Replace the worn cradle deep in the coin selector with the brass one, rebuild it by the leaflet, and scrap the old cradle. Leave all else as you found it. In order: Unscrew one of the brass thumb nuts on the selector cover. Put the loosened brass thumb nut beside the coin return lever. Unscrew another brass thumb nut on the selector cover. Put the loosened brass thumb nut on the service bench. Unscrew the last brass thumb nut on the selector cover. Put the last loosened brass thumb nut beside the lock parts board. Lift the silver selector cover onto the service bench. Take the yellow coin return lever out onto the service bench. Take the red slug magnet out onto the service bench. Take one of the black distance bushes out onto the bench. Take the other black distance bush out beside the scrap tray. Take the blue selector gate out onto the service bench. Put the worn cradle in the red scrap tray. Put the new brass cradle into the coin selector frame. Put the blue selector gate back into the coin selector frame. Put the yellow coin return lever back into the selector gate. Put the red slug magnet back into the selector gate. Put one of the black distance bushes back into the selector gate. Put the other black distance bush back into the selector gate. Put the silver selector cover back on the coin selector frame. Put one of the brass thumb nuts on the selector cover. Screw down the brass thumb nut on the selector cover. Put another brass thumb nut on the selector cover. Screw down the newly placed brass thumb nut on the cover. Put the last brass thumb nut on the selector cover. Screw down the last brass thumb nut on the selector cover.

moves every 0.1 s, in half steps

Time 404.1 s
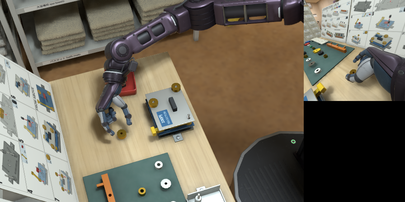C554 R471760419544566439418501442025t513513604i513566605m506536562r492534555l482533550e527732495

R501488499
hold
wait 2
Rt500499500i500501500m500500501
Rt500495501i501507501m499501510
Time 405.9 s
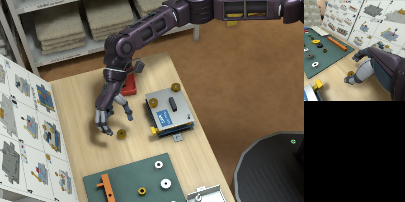C554 R471757419533585459425498434052t513507605i520571605m506572605r492534555l482533550e525725495

R505494491540482539500t500502500i500499500m500499500
R507494493539482538500t500507500i500497500m500498500r500500499l500500499
R508496494539482538500t500500499i500499500r500499500l501500500
R508506494536484535500t500505500i500495500m500495500r500500499l500500499
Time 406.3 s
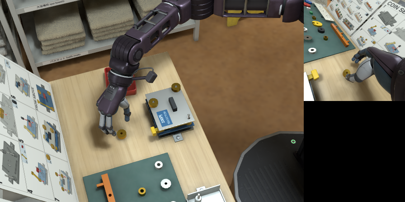C554 R471757419512598487434498425043t513513604i520567605m506568605r492533555l482533550e525718493

R507516493531486531500t500501500m500496500r500500501l500500501e497474489
R505524494522490520500t500504500m500498500l500501500
R504524496510494509500t500499500l501500500
R504518498t500499500m500499500
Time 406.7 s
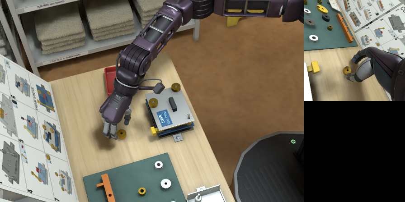C554 R471762418500600500439500421038t513514604i520565605m506566605r492534556l482533550e524715491

Rt500499500
hold
hold
hold
R501516501
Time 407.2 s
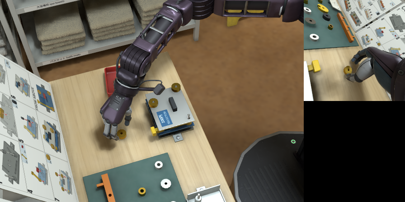C554 R471763418500600500439500421038t513514604i520565605m505565605r492534556l483533550e524716491

R502532504
R502532504
R501520501
R503508500
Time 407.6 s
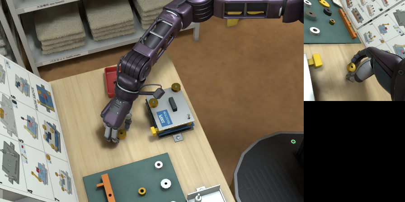C554 R471768419500600500439500421038t513514604i520565605m505565605r492534556l483533550e524719491

hold
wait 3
R503498497t500505500i500495500m500495500
hold
Ri500494500m500495500
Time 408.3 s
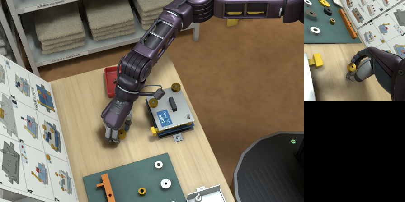C554 R471768419500600500439500421031t513517604i520561606m505561605r492534556l483533550e524719491

Rt500504500i500494500m500495500
Rt500504500i500494500m500495500
Rt500504500i500494500m500495500
Rt500504500i500494500m500495500
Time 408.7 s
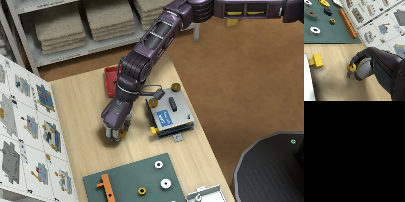C554 R471768419500600500439500421022t513521605i520555606m505555605r492534556l483533550e524719491

Rt500499500i500499500m500495500
Rt500504499i499497499m500498499
Rt501512497i499494498m500497498r500500498l500500499
Rt502519495i499491497m499495497l500500498
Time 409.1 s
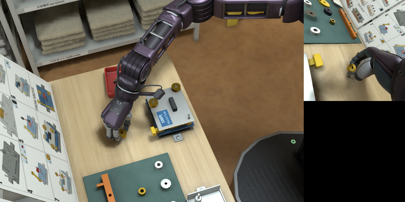C554 R471768419500600500439500421020t513521605i520553606m506553605r492534555l483533550e524719491

Rt501514496i499493498m499495498r500500497
R503484500t501514497i498492498m500494498l501500498
R503456500r500500498l501500498
R506426500t501514496m500493497r500500498
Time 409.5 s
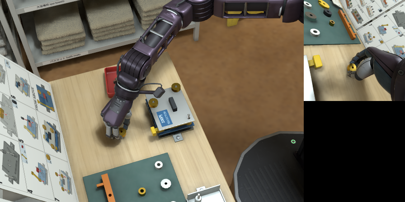C554 R471765419501600500439500421018t512522605i520553606m506554605r492533552l483533547e524718491

R513410501501496501500t502515496i499491497r500500498l500500498
R536416503501488501500r500500498l500500498e505454524
R568434508500476500500r500500498
R596460514501468499500t502517495m500493497r500500498l500501498
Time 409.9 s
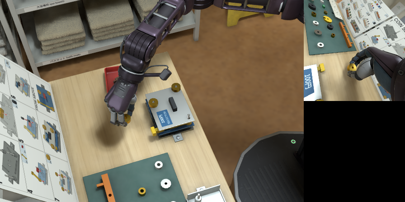C554 R477750420500600500445500416018t512522605i520552606m505553605r492533550l482533545e525710496

R613482516501462499500t502518494i498490497m500492497r500501498
R617494514500460500500t502519494
R618500513500458500500l500501499e515504552
R614502514501460499500t502518494r500501499e515500543
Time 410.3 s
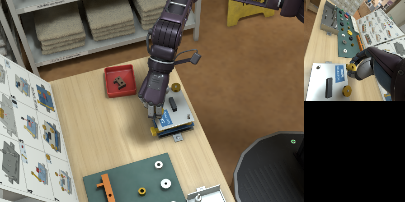C554 R500747423499600500469500405018t512523604i520553606m506554605r492534548l482534543e528710507

R604504513500462497500e513502536
R580510510500472497500
R547518505500484497500
R521520500501492499500m499491496r499501500
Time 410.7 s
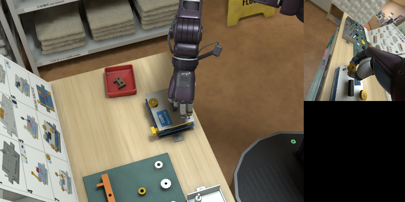C554 R515749425499600500488500401018t512523604i520553606m506554605r492535547l482535543e530710513

hold
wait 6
R501500499
hold
hold
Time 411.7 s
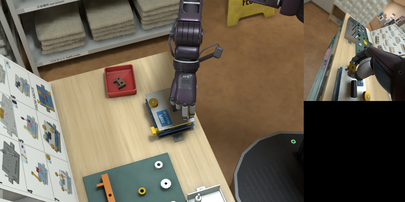C554 R516751425500600500489500401018t512523604i520553606m505553605r491536547l482535543e530711513

hold
R503502497
R504504498
R504508498
R504508498
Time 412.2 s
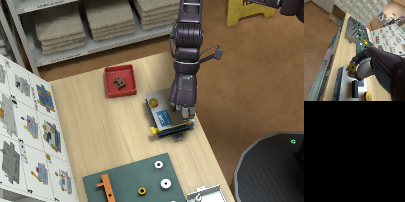C554 R516752425500600500489500401018t512523604i520553606m505553605r491536547l482535543e530712513

R503508497
R503508497
R501510499
R503510500
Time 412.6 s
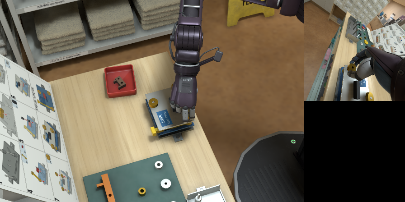C554 R516754425500600500489500401018t512523604i520553606m505553605r491536547l482535543e530713513

R503510500t503518495i498489496m499492497r500501499
R503510500
R501508499
hold
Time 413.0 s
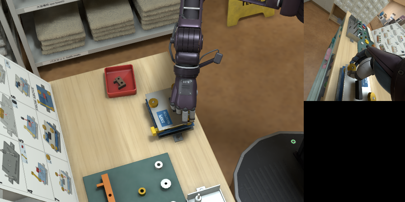C554 R516756425500600500489500401017t513522605i520552606m504553605r491536547l482535543e530714513

R503498500
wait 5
R501500499t502516495i498491497m500493497
Rt501507499i499496499m500497499
Rt500499500i500501500m500501500
Rt500497500i500503500m500503500
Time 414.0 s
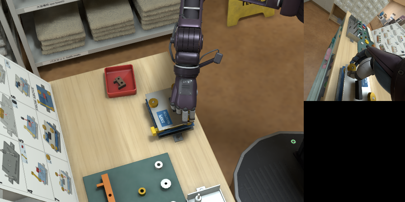C554 R516756425500600500489500401020t513521605i520553606m504554605r491536547l482535543e530714513

Rt500496500i500504500m500505500
Rt500490500i500513500m500511500r500499503l500500502
Rt500493500i500511500m500509500l500499502
Rt500496500i500507500r500498506l500498505
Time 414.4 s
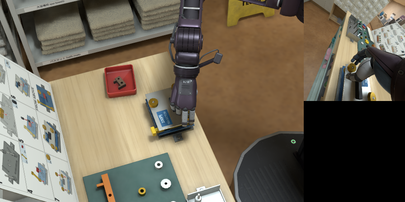C554 R516756425500600500489500401038t513513605i520564606m505564605r491535549l482534544e530714513

Rm501502500r500500503l500499503
Rt500501500i500499500m501500500r500500503
Rr500500502l501500501
R490502491
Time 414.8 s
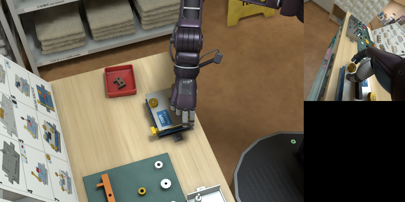C554 R516756425500600500489500401039t512513605i520565606m505565605r491535553l482533547e530714513

R475504480497502500500r500500502l500500501
R479504473r500500501l500500501
R496502475l500500501
R513500485r500499501l500500501
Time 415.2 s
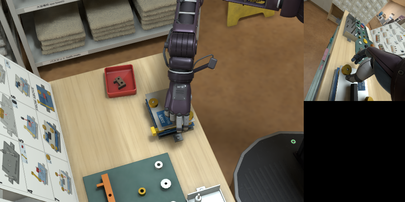C554 R512757421500600499489499401042t511510605i520565606m506565605r492535555l482533549e528715509

R524498495l500500501
R527498494t503506499
R529498489t506507500
R525498482t508509500
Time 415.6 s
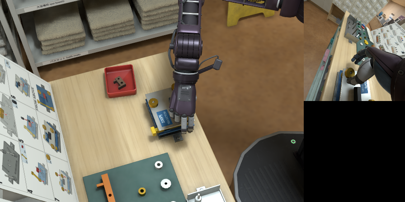C554 R516757420500600499489499401047t506506604i520565606m506565605r492534556l482533550e528714509

R520498475t510512500
R511498470t510517500
R498500469t506520499
R485500478t500516498
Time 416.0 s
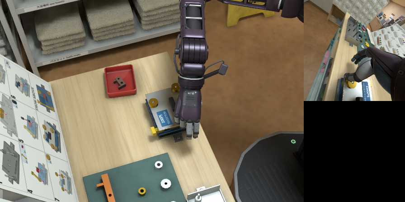C554 R518756415500600499489499401036t518516604i520565606m506565605r492534556l482533550e527714505

R480500490t497502500
R479498500t495494501
R480498507t496492501
R485500513
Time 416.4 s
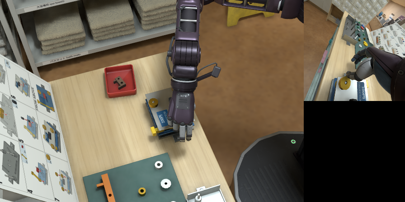C554 R514756414500600499489499401033t515519604i520565606m506565605r492534556l482533550e527715503

R488500522t497493500
R498500526t497491500
R507500525t498489501
R519500520t500488501
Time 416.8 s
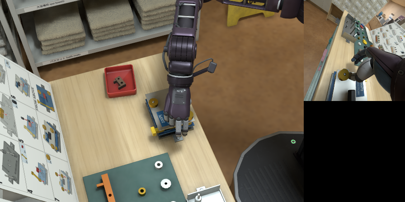C554 R512756418500600499489499401035t509517603i520565606m506565605r492534556l482533550e528715507

R526500513t502490501
R531500501t505493501e502494510
R529500491t507497501e500494500
R525498482t509502501e497496492
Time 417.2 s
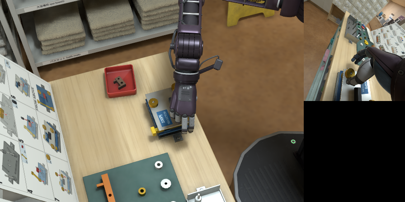C554 R516757420500600499489499401049t507503604i520565606m506565605r492534556l482533550e528714509

R519498476t509507501e495494485
R507498474t507511500e493498480
R497498473t503514500e493500478
R486500479t500514499e495504482
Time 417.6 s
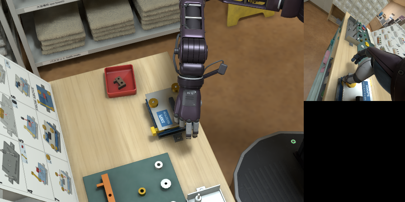C554 R518756416500600499488499401045t519507605i520565606m506565605r492534556l482533550e527714505

R478500485t497512499e496500486
R476500497t496507499
R478500507t494502500
R485500513t496497500
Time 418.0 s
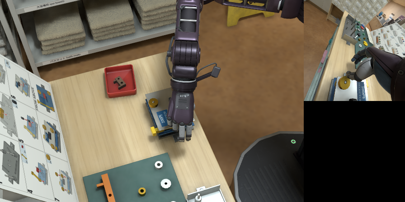C554 R514757414500600499489499401033t516519604i520565606m506565605r492534556l482533550e527714503

R491500519t497494501
R501500523t498493501
R510500525t499492501
R519500520t500490501
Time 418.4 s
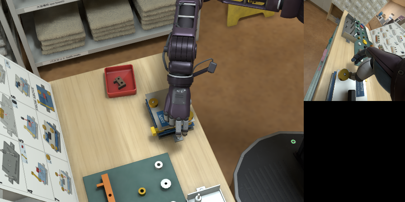C554 R512757418500600499489499401033t510519604i520565606m506565605r492534556l482533550e528714507

R526500513t503489501
R531500501t506491501
R532498491t508495501
R525498482t510501501
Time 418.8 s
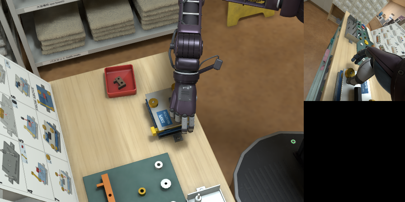C554 R516757420500600499489499401048t508504604i520565606m506565605r492534556l482533550e528714509

R517498475t509506500
R507498471t507510500
R496498472t503512500
R485500478t499512500
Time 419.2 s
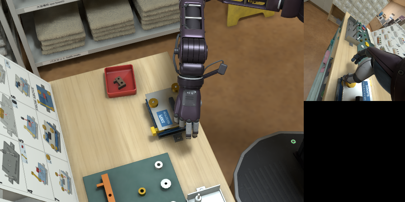C554 R518756416500600499488499401043t519509605i520565606m506565605r492534556l482533550e527714505

R480500487t496509500
R477500498t494506499
R478500507t492503499
R485500513t494500500
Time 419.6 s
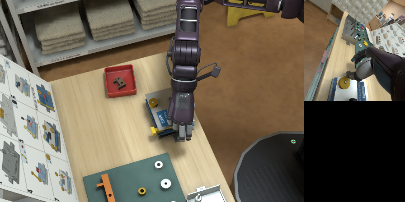C554 R513756415500600499489499401032t516520604i520565606m506565605r492534556l482533550e527715503

R491500519t495496500
R500498521t497495501
R508500521t499493501
R519500517t500491501
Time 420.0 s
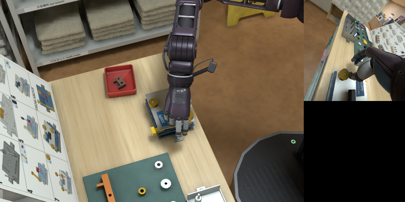C554 R512756418500600499489499401032t509520604i520565606m506565605r492534556l482533550e528715507

R526500513t503491501e505494518
R522500506t505492501e505494510
Rt508494501e502498504
Rt509498501
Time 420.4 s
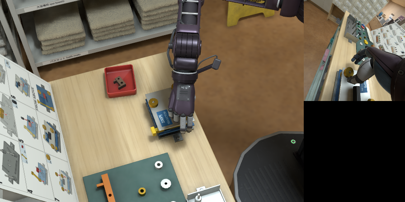C554 R515757421500600499489499401044t507508604i520565606m506565605r492534556l482533550e528714509

Rt509502500
Rt509505500
Rt508507500
Rt507508500
